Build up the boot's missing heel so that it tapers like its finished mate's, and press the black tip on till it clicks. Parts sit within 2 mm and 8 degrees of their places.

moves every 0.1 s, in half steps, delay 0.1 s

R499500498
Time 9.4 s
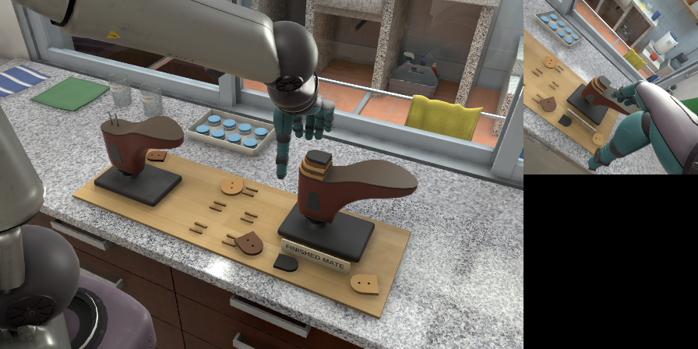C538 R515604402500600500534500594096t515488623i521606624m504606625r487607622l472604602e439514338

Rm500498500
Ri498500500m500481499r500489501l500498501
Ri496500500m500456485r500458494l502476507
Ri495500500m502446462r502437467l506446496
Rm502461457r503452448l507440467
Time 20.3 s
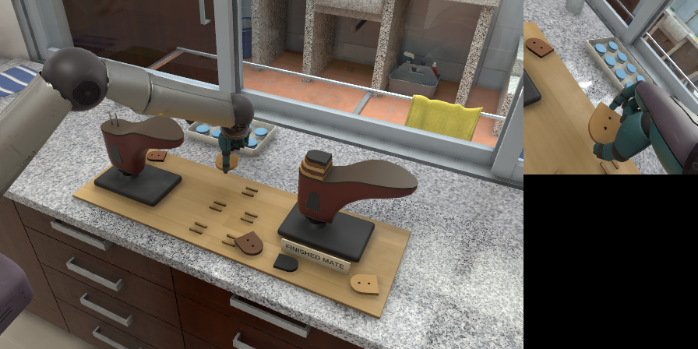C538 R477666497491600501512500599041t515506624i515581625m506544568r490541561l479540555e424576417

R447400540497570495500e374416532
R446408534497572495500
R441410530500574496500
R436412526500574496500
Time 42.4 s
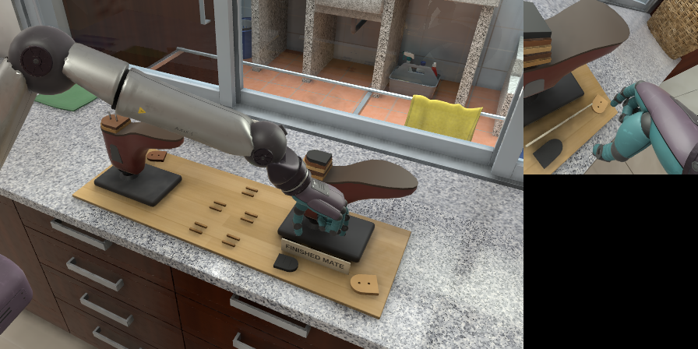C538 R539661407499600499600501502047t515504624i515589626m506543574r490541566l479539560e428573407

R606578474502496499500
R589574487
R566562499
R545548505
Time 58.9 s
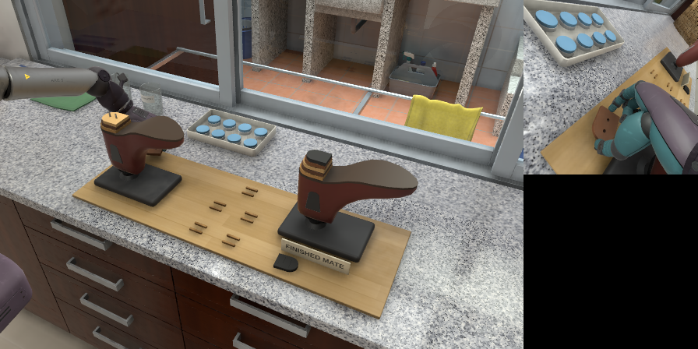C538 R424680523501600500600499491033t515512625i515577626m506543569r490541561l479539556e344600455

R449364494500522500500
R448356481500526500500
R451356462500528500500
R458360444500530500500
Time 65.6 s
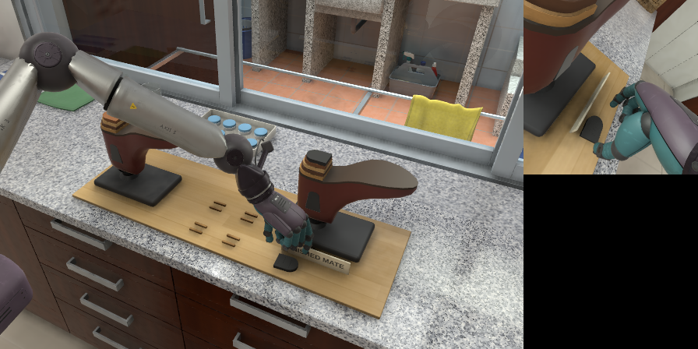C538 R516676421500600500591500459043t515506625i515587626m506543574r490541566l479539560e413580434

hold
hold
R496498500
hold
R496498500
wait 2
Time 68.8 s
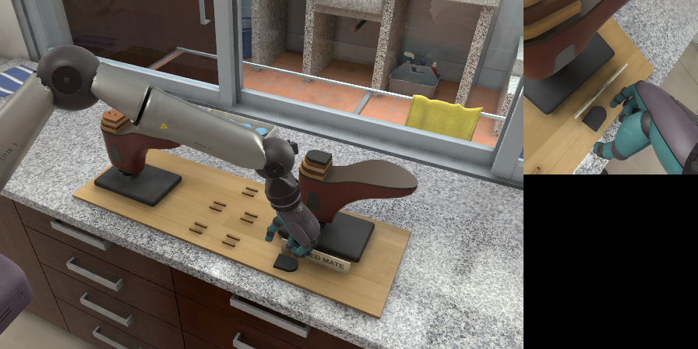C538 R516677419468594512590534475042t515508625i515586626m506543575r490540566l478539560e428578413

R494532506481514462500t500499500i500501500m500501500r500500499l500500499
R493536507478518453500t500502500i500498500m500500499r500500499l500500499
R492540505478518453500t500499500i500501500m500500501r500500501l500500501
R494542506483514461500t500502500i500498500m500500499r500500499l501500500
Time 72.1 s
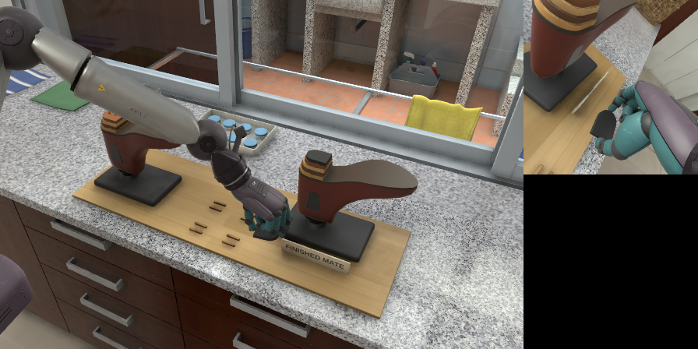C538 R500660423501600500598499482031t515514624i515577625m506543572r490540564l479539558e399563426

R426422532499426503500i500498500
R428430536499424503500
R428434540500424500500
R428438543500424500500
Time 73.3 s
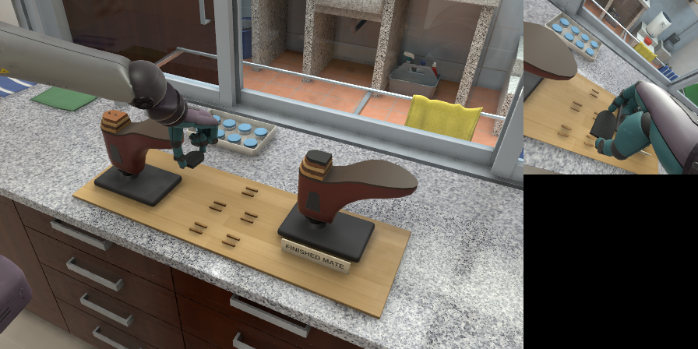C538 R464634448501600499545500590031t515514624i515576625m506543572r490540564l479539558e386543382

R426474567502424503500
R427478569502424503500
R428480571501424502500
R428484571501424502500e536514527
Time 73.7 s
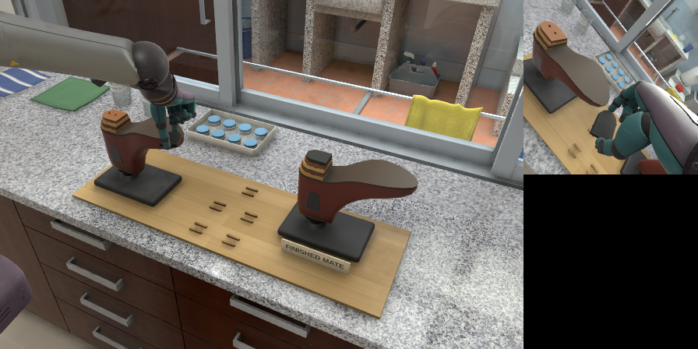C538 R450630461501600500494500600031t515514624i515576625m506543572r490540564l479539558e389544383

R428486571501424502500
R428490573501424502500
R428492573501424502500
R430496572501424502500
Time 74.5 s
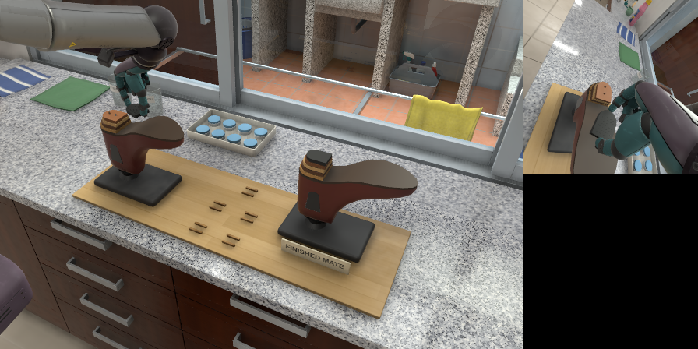C538 R427628486500600500422500562031t515514624i515576625m506543572r490540564l479539558e405553400

R419510589500458500500
R432510576501476502500
R444510558
R464506537
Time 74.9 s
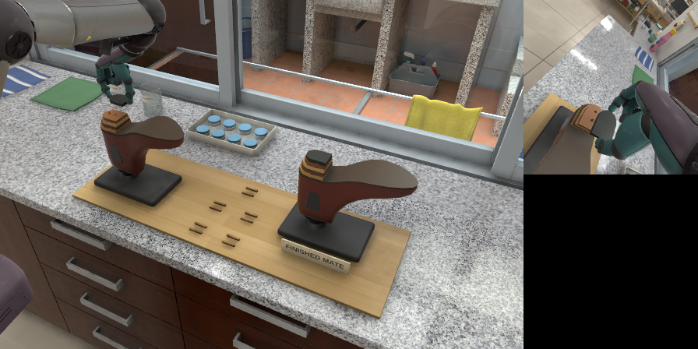C538 R414630500499600500411499545031t515514624i515576625m506543572r490540564l479539558e408559411

R481502519
R492500505
hold
hold
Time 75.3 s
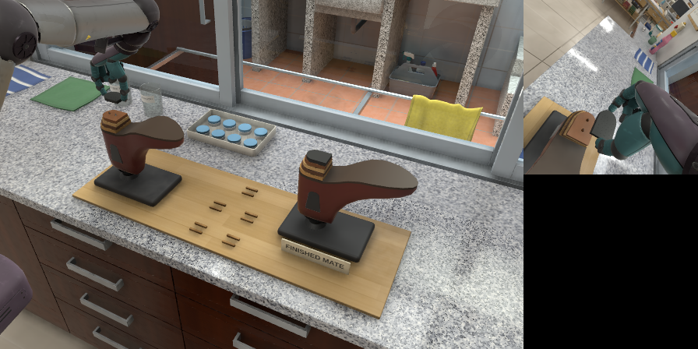C538 R412631502499600500411499545031t515514624i515576625m506543572r490540564l479539558e407560413

hold
hold
hold
R502500496
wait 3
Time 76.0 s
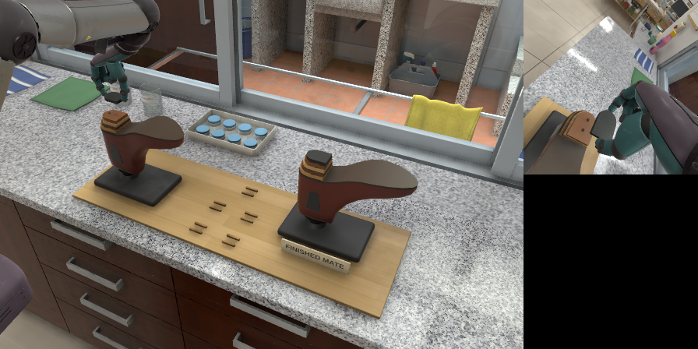C538 R412631502499600501411499545031t515514624i515576625m506543572r490540564l479539558e408560413

hold
R498502485501500497500
R496506472502498496500
R494514464
R495518465
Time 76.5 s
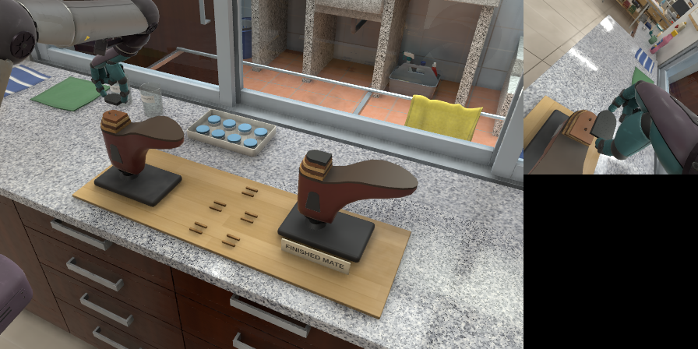C538 R412632500501600501411500545031t515514624i515576625m506543572r490540564l479539558e406558410

R496522479
R500522488
R500518496
R500516496
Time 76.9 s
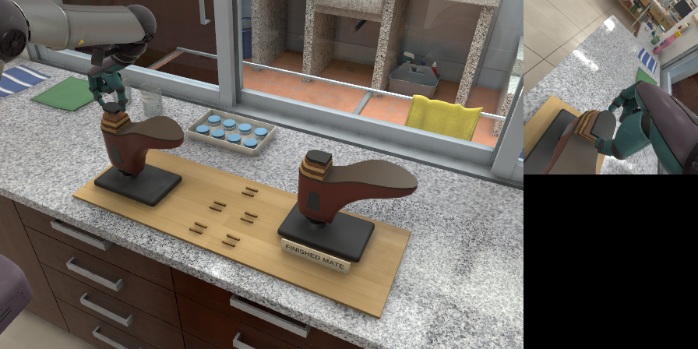C538 R411636496501600502411500545031t515514624i515576625m506543572r490540564l479539558e407557409

R498512497
R498512497
hold
hold
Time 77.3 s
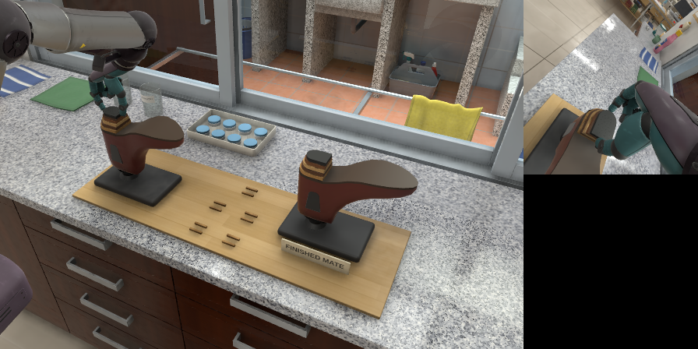C538 R411638496501600501411500545031t515514624i515577625m506543572r490540564l479539558e407557409

Rt500501500
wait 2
R501498497i500499500
Rt500501500i500500501
R501496497t500498500i500502500
R501494497t500495500i500504500
R499490498t500494500i500507499m500500501r500500501
R499486498t500497500l500500501
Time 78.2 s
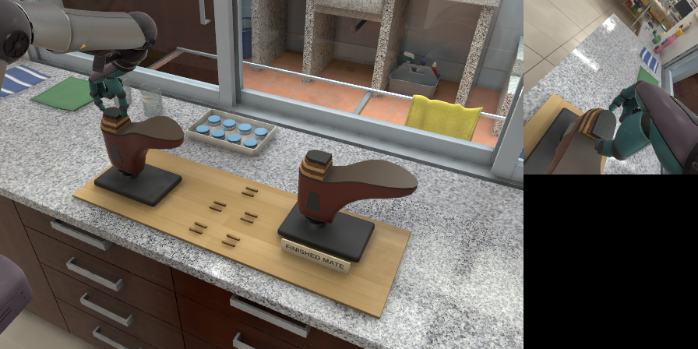C538 R411638496501600502411500545038t515510624i515581626m506543572r490540564l479539558e407557409

R497482499498498501500i500503500m500500502r500500502
R497480499497498502500t500501500l500500501
hold
hold
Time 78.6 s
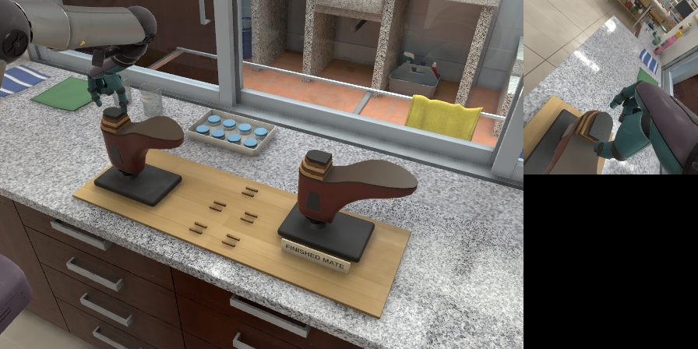C538 R411635497500600500410500544039t515509624i515585626m506543574r490540566l478539559e407557409

hold
hold
Rt500512500i500489500
hold
Rt500511500i500488500
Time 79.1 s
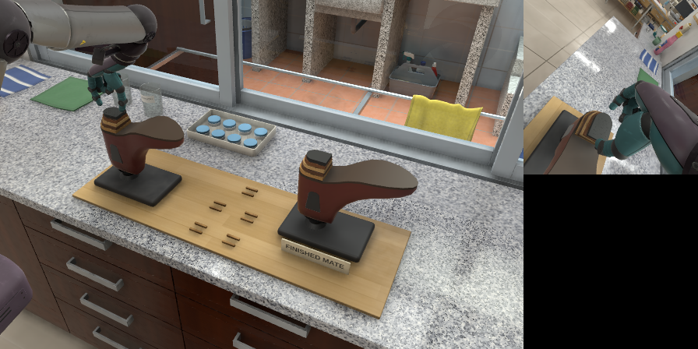C538 R411635496500600500410500544024t515520624i515575626m506543574r490540566l478539559e407557409

R499498498t500509500i500487500
Rt500509500i500487500
Rt500510500i500493500
Rt500503499i501494498
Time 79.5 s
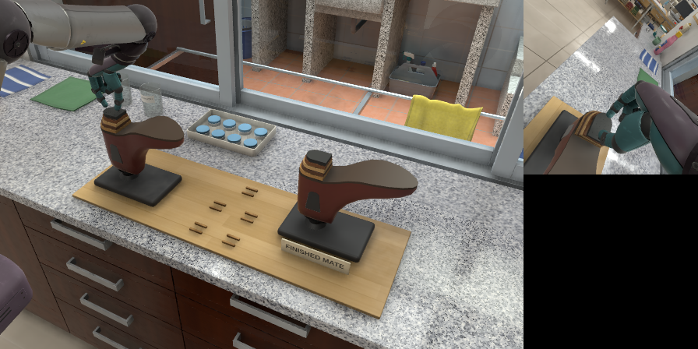C538 R411635497500600500410500544008t515529624i515562626m506543574r490540566l478539559e407557409

Rt501515495i503481493m500500498r500500498l501500499
Rt501503499i501495499m500500501r499500500l501500500
Rt502513496i502489496m500500499r500500499l500500499
Rt502513496i502490496m500500497r500500497l500500497
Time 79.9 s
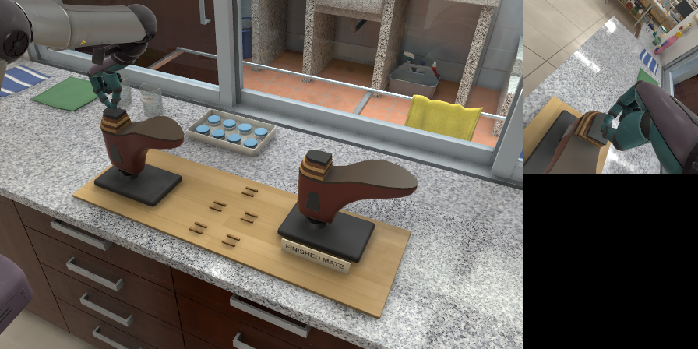C538 R411635497500600500410500544000t516539622i517550622m506543573r490540565l479539558e407557409

Rt499495503i498509503m500500501r500500501l500500501
R501502497m500500502
R501508497t499494502r500500502l500500502
R501514497r500500501
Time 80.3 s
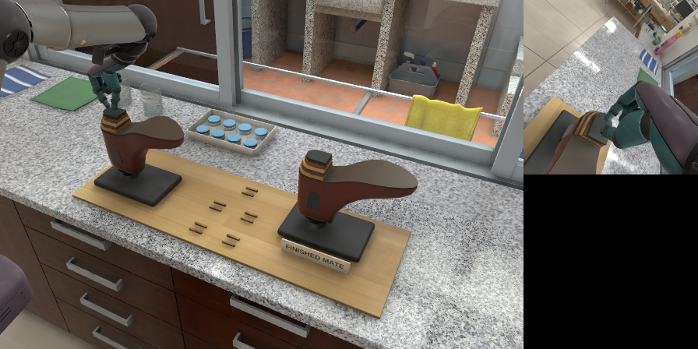C538 R411635497500600500410500544002t515534625i516559625m506544574r490540566l478539559e407558409

R499514498
R499510498i500501500
hold
hold
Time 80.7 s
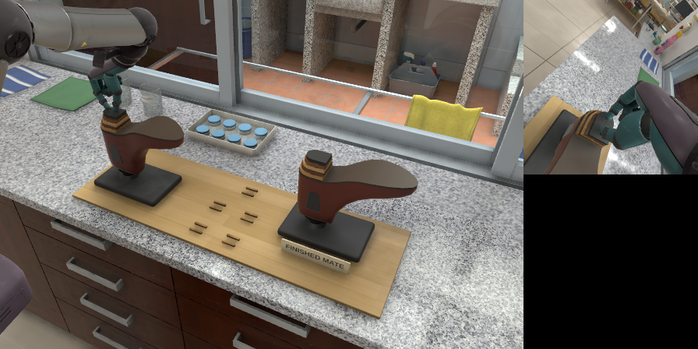C538 R411636497500600500410500544003t515533624i516559625m506544574r490540566l478539559e407558410

hold
R501514497i500502500
R501520497
R501526497
R501530497i499502501
R501532497t500504499i500499500
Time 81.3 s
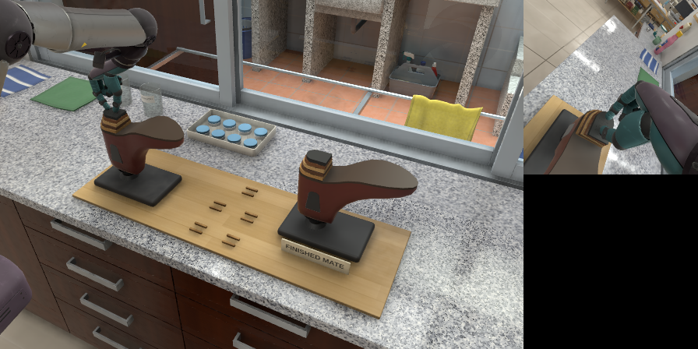C538 R411637497500600501410500544003t515533624i516560625m506544574r490540566l478539559e407558410

R501536497t501509498i501494498m500500498r500501498l501501498
Rt502514496i502489496m500500497r500500497
Rt502515496i502487496m500500497r500500497l501500497
R494534501t501513496i501492497m500500497r500500497l500500498
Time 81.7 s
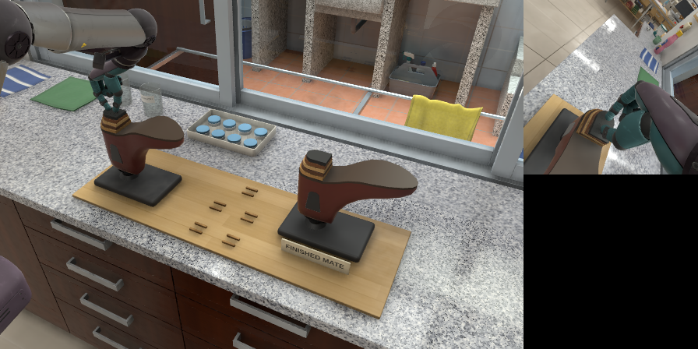C538 R413637496501600500410501544000t515540622i517551622m506544571r490540563l479540557e407558410

R489534502499500503500t502510497m500500497r500500497l500500498
Rt500492503i498509504m500499503r500500502l500499503
Rt500491503r500500505l500499503
Rt500490503i498509503r500501504
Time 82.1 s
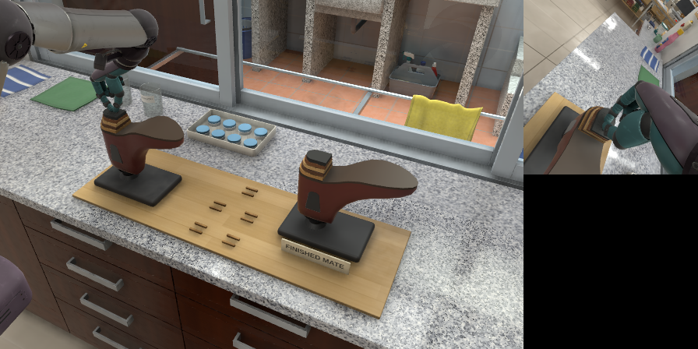C538 R412637496502600501410501544000t515537623i517552623m506543573r490540564l479539558e407558410

R494522501t501478502i498524502m500501502r500500502l500500501
R494502499t501463500i498540500l500500501
R495474492t502448497i498556496
R496444479t502443490i502560488
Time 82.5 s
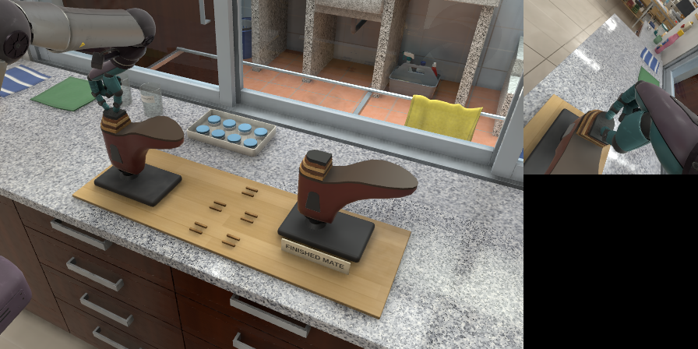C538 R411637497501600500410501544033t515514625i515580625m506544574r490540566l478539559e407558409

R488414462t501477496i501520497
R480408444t499501501i500496503
R475420433t499512505i499486507
R474438429
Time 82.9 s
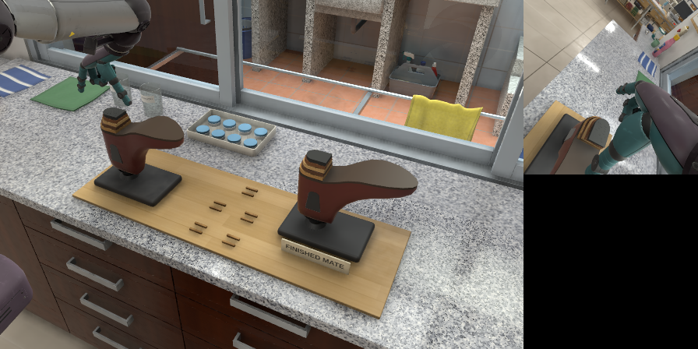C538 R408622489500600501410500544077t516484622i515609622m506544574r490540566l478539559e400551401

R477456432
R478472443
R486484459
R491492478
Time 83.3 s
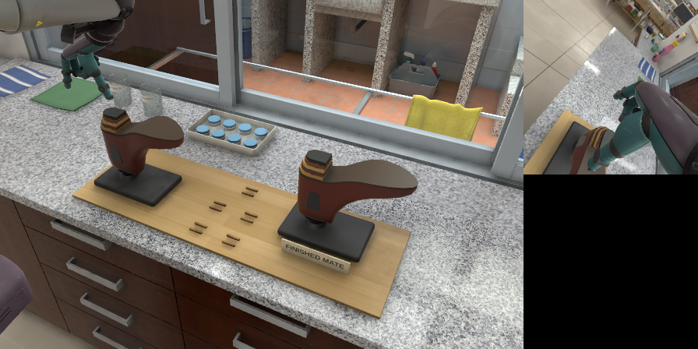C538 R405616479500600501410500544072t516487623i515606624m506544574r490540566l478539559e393546392

hold
hold
hold
hold
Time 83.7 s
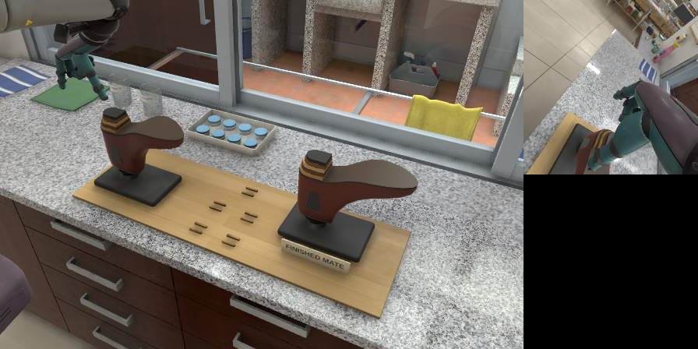C538 R404616478500600500410500544072t516487623i515606624m506544574r490540566l478539559e392546392

hold
hold
hold
hold
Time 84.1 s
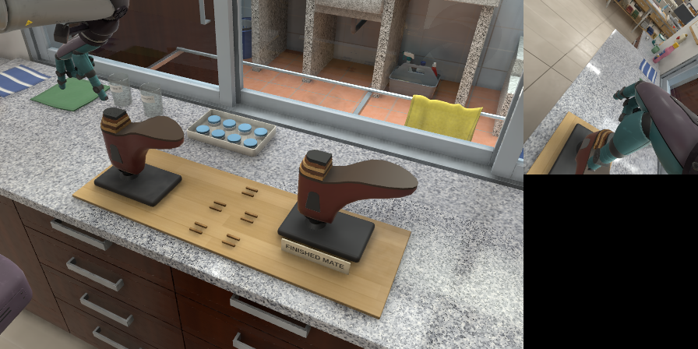C538 R404616478500600500410500544072t516487623i515606624m506544574r490540566l478539559e392546392

hold
hold
hold
hold
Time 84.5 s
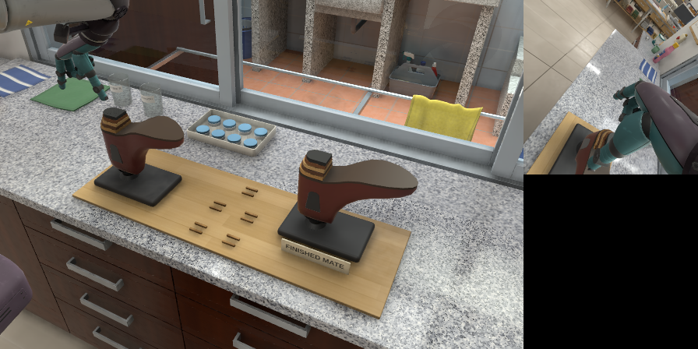C538 R404616478500600500410500544072t516487623i515606624m506544574r490540566l478539559e392546392

done
